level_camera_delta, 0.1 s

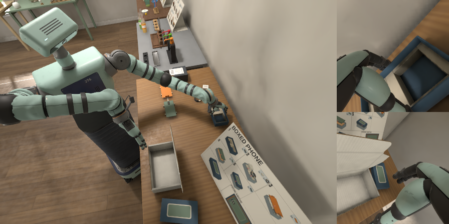R -185 598 320, 0 100 0, 62 0 -79, 81, tips 13 -10 103, 18 89 104, 3 90 105. L 262 878 636, 0 100 -1, -99 -1 -14, 81, tips 13 14 102, 18 -89 104, 4 -84 105. Base. Camera 1692, -7 79 60, 100 9 0

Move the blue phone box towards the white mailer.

R500500500500500500500 L499482500501500500492t500490502i500508502m500504500 B500500500
